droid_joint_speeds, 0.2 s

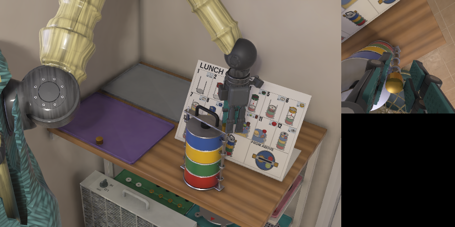R joints 136 22 -79 127 -114 44 -40, 186 -724 1128, 0 -1 -100, -100 9 0, 31. Torso joints 815. Base. Camera -882 -269 1985, 79 -20 -59, -23 -97 2

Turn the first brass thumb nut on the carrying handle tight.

[0.33, 0.04, 0.11, -0.03, -0.33, -0.30, -1.49, 0.73, -0.002, 0.000, 0.000, 0.00]
